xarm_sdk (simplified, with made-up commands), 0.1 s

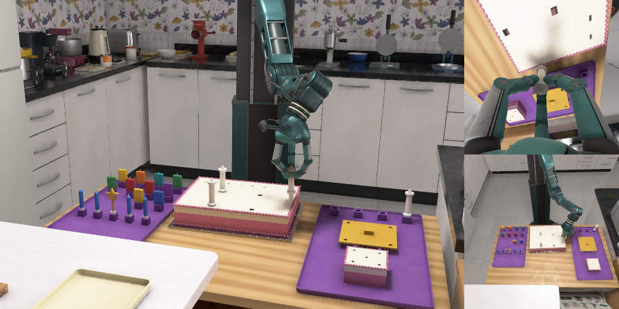R 546 92 164, 0 2 -100, -51 86 2, 9, tips 0 -14 150, 11 6 150, -10 6 150. Base. Camera 1989 38 653, -95 -7 -29, -8 100 1
arm.set_servo_cartesian([546.1, 92.4, 164.4, 179.1, 0.3, -149.3])
arm.set_gripper_position(51)
arm.move_thumb(0.0, -14.1, 150.2)
arm.move_index(10.5, 6.1, 149.6)
arm.move_middle(-10.4, 6.0, 149.8)
base.move(0.0, 0.0, 0.0)

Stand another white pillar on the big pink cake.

arm.set_servo_cartesian([556.2, 62.1, 168.5, 179.4, -0.2, -158.6])
arm.set_gripper_position(133)
arm.move_thumb(0.0, 12.0, 132.9)
arm.move_index(-20.8, -11.5, 122.9)
arm.move_middle(21.0, -11.6, 122.3)
